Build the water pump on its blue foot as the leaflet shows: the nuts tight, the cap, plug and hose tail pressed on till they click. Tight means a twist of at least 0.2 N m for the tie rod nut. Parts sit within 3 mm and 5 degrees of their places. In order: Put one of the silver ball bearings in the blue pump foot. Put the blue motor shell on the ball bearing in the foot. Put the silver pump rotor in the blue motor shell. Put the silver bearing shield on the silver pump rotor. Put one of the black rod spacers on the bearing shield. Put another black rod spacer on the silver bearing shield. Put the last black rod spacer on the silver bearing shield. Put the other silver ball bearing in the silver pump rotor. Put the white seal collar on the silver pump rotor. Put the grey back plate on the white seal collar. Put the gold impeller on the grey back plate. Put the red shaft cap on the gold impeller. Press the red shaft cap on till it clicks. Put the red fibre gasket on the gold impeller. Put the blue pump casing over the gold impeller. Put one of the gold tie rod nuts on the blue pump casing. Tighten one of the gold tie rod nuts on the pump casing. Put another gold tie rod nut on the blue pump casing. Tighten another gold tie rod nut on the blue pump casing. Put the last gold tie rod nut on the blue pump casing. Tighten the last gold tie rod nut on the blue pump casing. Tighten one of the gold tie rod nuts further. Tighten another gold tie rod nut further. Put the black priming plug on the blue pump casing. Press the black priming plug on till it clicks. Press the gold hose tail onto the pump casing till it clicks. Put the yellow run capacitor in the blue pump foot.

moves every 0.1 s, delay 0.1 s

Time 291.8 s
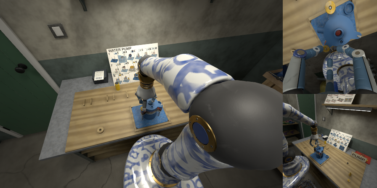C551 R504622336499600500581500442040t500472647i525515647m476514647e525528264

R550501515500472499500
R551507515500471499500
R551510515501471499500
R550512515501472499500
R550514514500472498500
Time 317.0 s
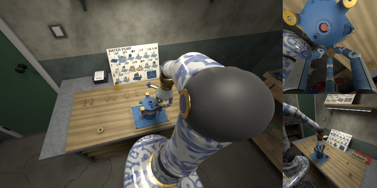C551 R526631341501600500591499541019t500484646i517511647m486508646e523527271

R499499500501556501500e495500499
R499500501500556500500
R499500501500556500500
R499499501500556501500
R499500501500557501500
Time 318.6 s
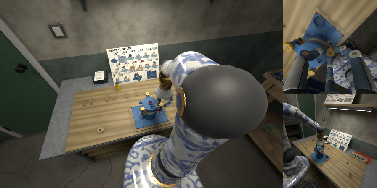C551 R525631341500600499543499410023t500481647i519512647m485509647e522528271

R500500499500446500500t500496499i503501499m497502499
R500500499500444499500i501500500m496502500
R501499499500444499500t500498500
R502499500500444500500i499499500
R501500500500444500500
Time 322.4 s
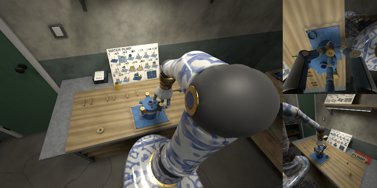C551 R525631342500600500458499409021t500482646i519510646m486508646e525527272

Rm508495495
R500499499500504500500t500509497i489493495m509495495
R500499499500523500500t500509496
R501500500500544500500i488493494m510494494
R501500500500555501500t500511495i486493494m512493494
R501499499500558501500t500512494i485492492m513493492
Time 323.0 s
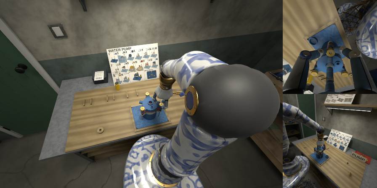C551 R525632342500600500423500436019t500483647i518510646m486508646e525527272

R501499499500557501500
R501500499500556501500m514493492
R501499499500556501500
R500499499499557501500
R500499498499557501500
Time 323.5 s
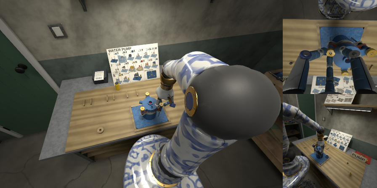C551 R526632342500600500407499536019t500484646i517510646m486508646e525527271

R500499498500557500500
R499499498500556500500
R499499499500557501500i486490492
R499499499500557501500
R499499499501556501500
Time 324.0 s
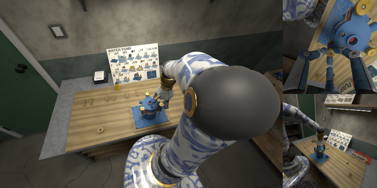C551 R526632341500600500486500599019t500484646i517510646m486508646e524527271

R499499499501556501500
R499499499500556501500
R498499500500557500500
R498499500500557500500
R499499500500557501500
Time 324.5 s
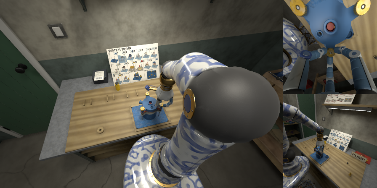C551 R526632341501600500579499561019t500484646i518510646m486508646e524527270

R499499500500556501500
R499499501500556500500
R499499501500557500500
R499499501501556500500
R500499501501556500500
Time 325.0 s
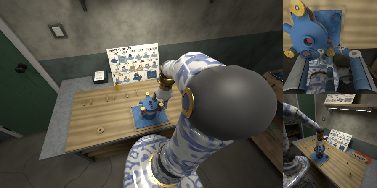C551 R525632341501600499592499461019t500484646i518510646m486508646e524527271

R500499501500557501500
R500499501500553501500
R500499500500533500500
R500499500500512500500
hold
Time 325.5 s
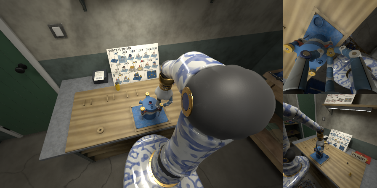C551 R525632341500600500534500406019t500484646i518510646m487508646e524527271

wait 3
R501499499
hold
hold
Rt500506498i492496497m507497497
R501499499500499500500t500501500i499500500m501500500
R501499499500497500500t500499500i501500500m499501500
R501499499500492499500t500499500i501501500m499501500
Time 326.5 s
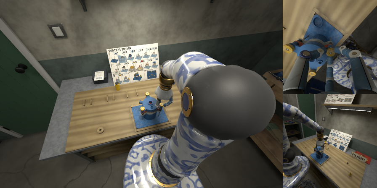C551 R525632341500600500534500406020t500482647i519510647m486508646e524527271

R500499499500473499500t500498499i502501499m498501499
R500500499500454500500t500498499i503501499m498501499
R501500499500446500500t500498499i503501500m498501500
R501500499500444499500t500498500i501501500m497502500
R501500499500444499500t500498501i499500501m497502501
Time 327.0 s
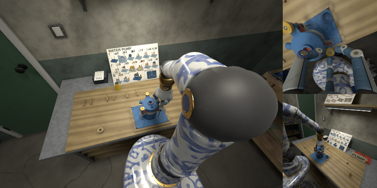C551 R525631341500600500581500441027t500479646i521511646m483509646e524527270

R501500500500444500500
R501499500500444500500t500499500
R501499500500444499500i499500500
R501500500500444499500m499501500
R501500500500444499500
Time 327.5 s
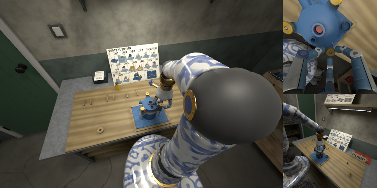C551 R526631341500600501591499542030t500477647i521511647m481511646e524527270

R501500501500445499500
R501500501500444499500
R501500501499444499500
R500500501499444500500
R500500501500444500500
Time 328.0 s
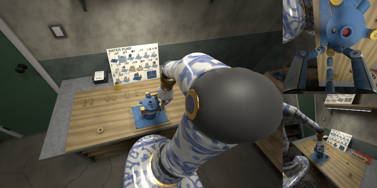C551 R526631341500600501509499600030t500477646i521512647m480512646e525527270

R500500501500444499500
R500499501500444499500
R499500501500443499500
R500500501500444500500
R499500501500444500500
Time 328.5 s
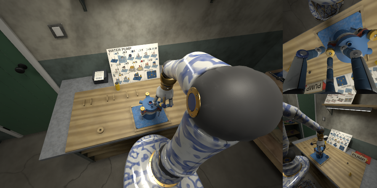C551 R526631342500600500418500557030t500477646i520512647m480512646e525527271

R499500501500444499500
R499500500500443499500
R499499500500444499500
R499499500500444500500
R499500500500444500500
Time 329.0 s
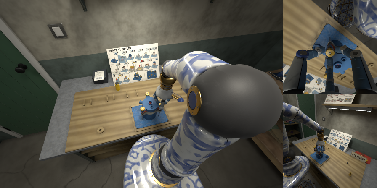C551 R526631342500600500410500457030t500477646i520512647m480512646e526527272

R499500499500448499500
R500500499500467499500
hold
R500500500
hold
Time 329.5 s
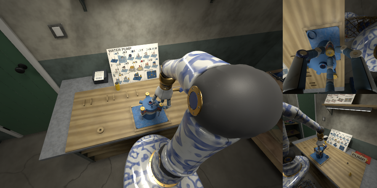C551 R525631342500600499460499408031t500477646i520512647m480512646e526527272

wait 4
R500500501
hold
R500500500
hold
Rt500505500i495497500m504497500
hold
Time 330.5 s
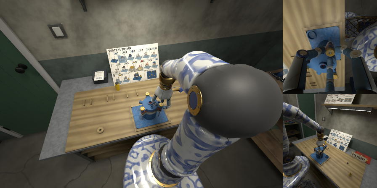C551 R525632342500600499460499409030t500477646i520512647m480512646e526527272

hold
Rt500500501i500500499m504498500
Rt500499500i500500499m504498500
Rm504498500
Rt500504499i496498499m502499499
Rt500508497i491495496m507496496
Rm506496496
R500500500t500507497i490495496m508495496
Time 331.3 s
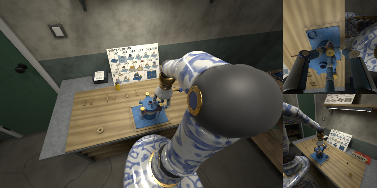C551 R525632342500600499460499409021t500482647i517510647m486508646e526527272

R500500500500512501500t500508497i489494495m509495495
R501500500500534501500m510494495
R501500500500549500500t500509496
R501500500500554500500i488493494
R501500500500555501500t500510495i487492493m512494493
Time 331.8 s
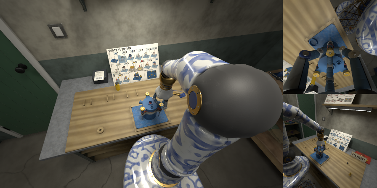C551 R526632342500600500419500442020t500482647i517510646m486508646e526527272

R501500500500555501500t500511495i485492493m514493493
R501500500500555500500t500512495i485491492m514492492
R501499499500555500500
R501499499500555501500
R501500499500555501500
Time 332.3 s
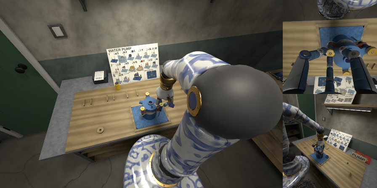C551 R526632342500600500408500540019t500483646i517510646m486508646e526527271

R501500498500555501500
R500500498500555501500
R500500498500555501500
R500499499499555500500
R499499499499555500500
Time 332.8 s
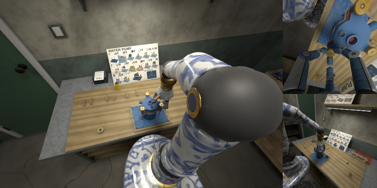C551 R526632341500600501488499599019t500483646i517510646m486508646e525527271

R499500499500555501500
R499500498501555501500
R499500499500555500500
R499500499500555500500
R499500499500555501500
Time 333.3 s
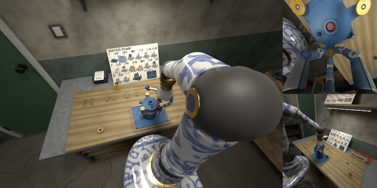C551 R526632341501600500578500562019t500483646i517510646m486509646e525527271

R499499500501556501500
R498500500500555500500i483492492m513492493
R499500500500555500500
R499500501500555501500
R499500500500543501500
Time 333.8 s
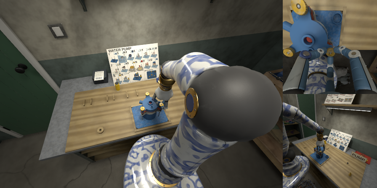C551 R525632341501600500593499464019t500483646i518509647m487509646e525527271

R500500500500521500500
Rt500507497i486496494m508494496
Rt500508496i485497493m508493495
Rt500509495i483496492m510492494
R500500500500512500500t500511495i480494491m512490493
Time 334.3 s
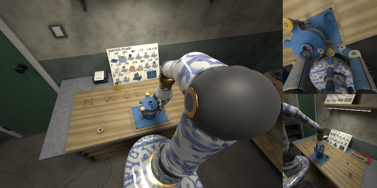C551 R525632341501600500580500439020t500483646i518509646m487510646e525527271

R500500500500533500500t500511495i481494491
R500499500500535500500t500509496i483496493m510492495
R500499500500519500500t500507497i486497494m508494496
Rt500509496i484496493m509493495
Rt500510496i482495492m511492494
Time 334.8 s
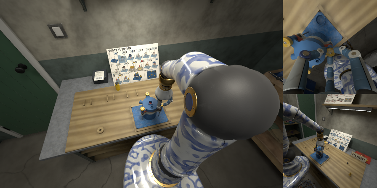C551 R525632341501600500550499414020t500483646i517510646m487509646e525527271

Rt500511495i481494491m512491493
Rt500506498i490497496m506495497
Rt500499500i501500500m500501500
R500500500500498500500m499501500
R500500500500496500500t500498500i501501500m499501500
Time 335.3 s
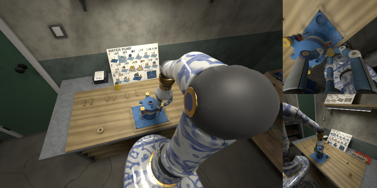C551 R525632341501600500551499414022t500481647i519510647m486509646e525527271

R500500500500483500500t500498500i501501500m498501500
R500500499500461500500t500497500i502502500m498502500
R500500499500446500500i503501500m498502500
R501500499500442500500m498501500
R501500499500442499500t500499500i500500499m497501500
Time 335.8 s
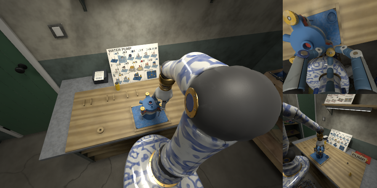C551 R525632341500600500592500460028t500478647i521512647m483511647e525527271

R501500500500442499500t500499500i499500500
R501499500500441500500m498500500
R502499500500441500500
R502500500500440499500m499500500
R501500501500441499500
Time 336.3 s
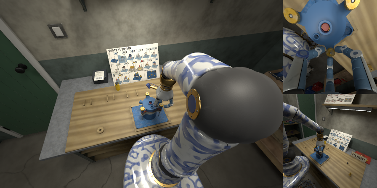C551 R526632341500600501577499563030t500477647i521512647m480512647e525527270

R500500501500441500500
R500500501500441500500
R501500501500442499500
R501500501500441499500
R500500501500441499500
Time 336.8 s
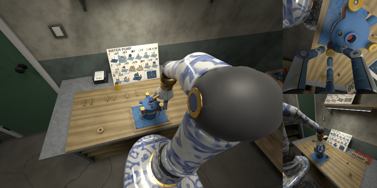C551 R526632341500600501479499598031t500477647i521512647m480512647e526527271

R499500501500441499500
R500500501500441499500
R499500501500441499500
R499499501500441499500
R499499501500441500500
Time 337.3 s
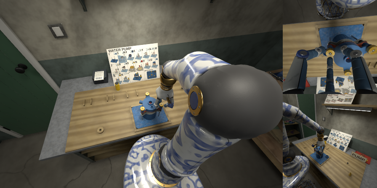C551 R526632342500600500403500524031t500477647i521512647m480512647e526527271

R499500500500442500500
R499500500500442499500
R499500500500441499500
R499500500500441499500
R499500499500455500500
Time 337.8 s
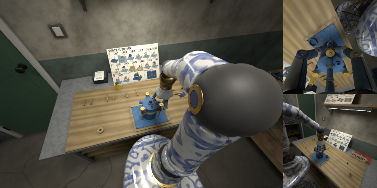C551 R525632342500600499435499424031t500477647i521512647m480512647e526527272

R500499499500478500500
hold
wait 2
Rt500506500i495497500m504497500
hold
Rt500506500i495497500m504497500
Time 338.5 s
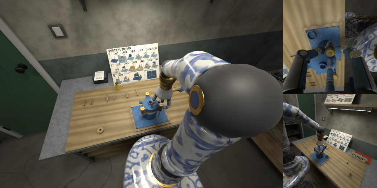C551 R525632342500600499460499408029t500478647i520512647m480512647e527527272

Rt500501500i499500500m504497500
Rm504498500
Rt500500499m505497500
Rt500507497i492495496m505497497
Rt500511496i488492494m509495495
R500500500500513500500t500511496i487492494m510495494
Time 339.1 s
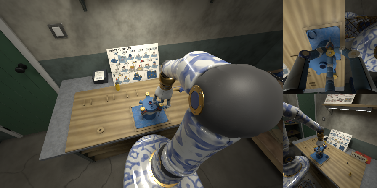C551 R525632342500600499460499408020t500482647i517510647m486508647e527527272

R501500501500536500500
R501500500500552501500m509494495
R501500500500557501500m508492495
R502500500500558500500i486494494
R502500499500559500500t500511495i485493493m509491494
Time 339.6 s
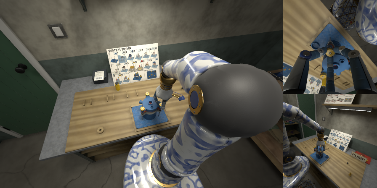C551 R526632342500600500407499463019t500483647i518509647m487509646e526527272

R501500499500546501500t500512495i483492492m511490493
R501500499500523501500t500513494i482492491m512489492
hold
Rt500512494
hold
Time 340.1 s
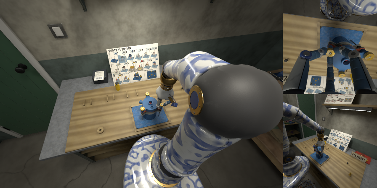C551 R526632342499600500401499515019t500483647i517510647m486509646e526527272

R500500500500511500500
R500500499500532500500
R500500499500547500500
R500500499500552500500t500510495i484493492m510490493
R500500499500553501500t500511495i483492492m511489492
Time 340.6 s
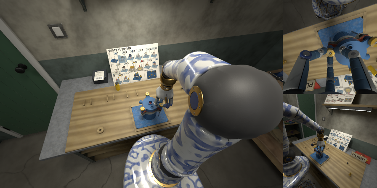C551 R526632342500600500421500561019t500483647i517509647m487509646e526527271

R500500498500553501500t500510495i484494492m510489493
R500500498500541501500t500512495i482493492m511488493
R500500499500520500500i481494491m512487492
Rt501510495i482496492m511487492
Rt501511495i480497491m512486491
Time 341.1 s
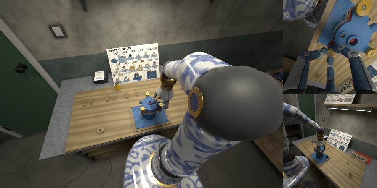C551 R526632341500600500475500597019t500484646i518507647m486510646e526527271

Rt501511495
R500500500500512500500t501511495
R500500500500533501500t501511495i479498491
R500500499500548501500
R499500499500553500500t501511495i478500491m511485491
R499500499500554500500
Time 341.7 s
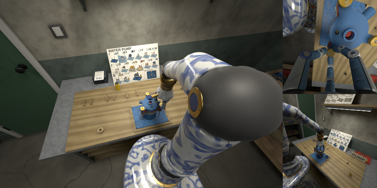C551 R526632341500600500515500599019t500484646i519507647m487510646e526527271

R500500500500553501500
R500499500500541501500t501510495i477501491m513487491
R501499501500521500500t501509496m515492492
hold
Rt501507497m516498493
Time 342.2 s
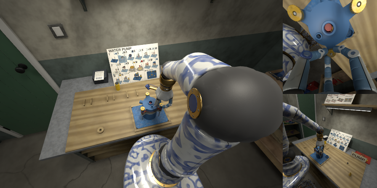C551 R525632341500600500580500560017t500486645i519507647m484501645e526527271

hold
Rt500504498i489498496m508499497
Rt500500499i499500500m500499500
R503500501500498500500t500499500i501501500m499500500
R502500501500495500500t500499500m498501500
R501500501500484500500t500499500i500503500m498502500
R501500501501466499500t500498500i501502500m497502500
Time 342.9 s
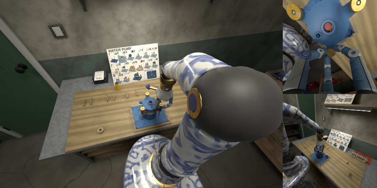C551 R526632341500600500578500562021t500484646i521507647m483501645e526527271

R502500501501465499500t500491500i505506500m495507501
R501500500500481500500t500490500i503505499m496508501
Ri501504499m497508501
Rt500498500m499505501
R500499500500500500500i499500500m499503500
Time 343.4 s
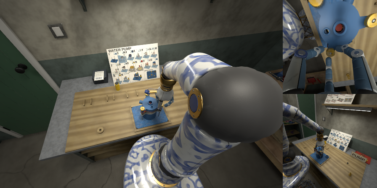C551 R526632341500600501548499588035t500473646i524512647m478509646e526527270

Ri499500500m500502500
R500500500
Rt500504500i496498500m504499500
Ri496498500
Rt500504500i496498500
Rt500504500i496498500m504498500
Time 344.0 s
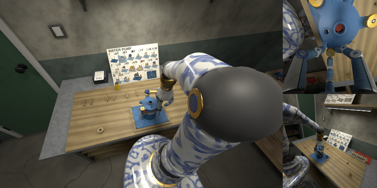C551 R526632341500600501548499588029t500477646i520511647m481511646e526527270

Rt500504500i496498500
Rt500504500i499500500m504498500
Rt500504500m504498500
Rt500504500i500500499m504498500
Rt500506497i490494495m507495496
Rt500519489i473484483m524486483
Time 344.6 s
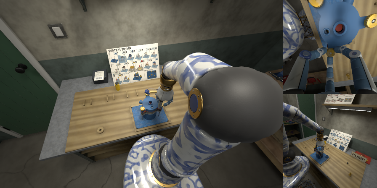C551 R526632341500600501548499588022t500483647i519511647m485509647e526527270

Rt500530479i461477467m536479467
Rt500533476i459476462m539478462
R499499500500502500500t500532477m538479464
R498499501500506500500t500531478
R498499502500509500500
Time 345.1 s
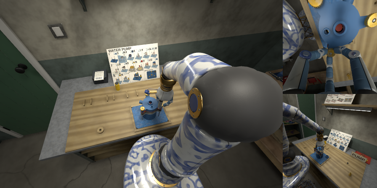C551 R526632341500600501550500587017t500485645i517510646m486507645e526527271

R498499502500512500500
R498498502500511500500
hold
hold
R498499503500506500500i457479462
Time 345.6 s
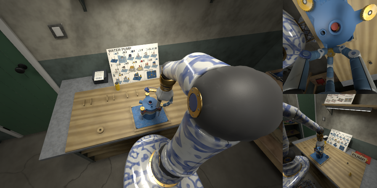C551 R526632341500600500562500579017t500485645i518508646m487509645e526527271

R497499503500512500500
R498499503500513500500
R498499502500512500500i457481463
R498499502501508500500
Ri456483463m535474464
